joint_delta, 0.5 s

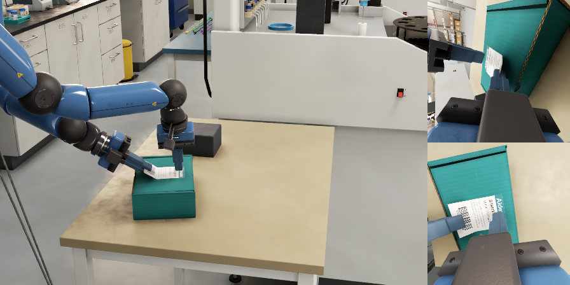R joints -23 29 60 13 -80 -69, 571 49 104, 5 26 -96, 100 1 5, 0. L joints -37 -12 92 -52 -40 -24, 484 58 92, 85 0 -53, -53 0 -85, 0. Torso joints 803. Base. Camera 590 -1428 746, 5 93 -37, 100 -6 -1

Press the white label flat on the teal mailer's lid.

R495515434503551494500 L503502497502502497499 B500500500
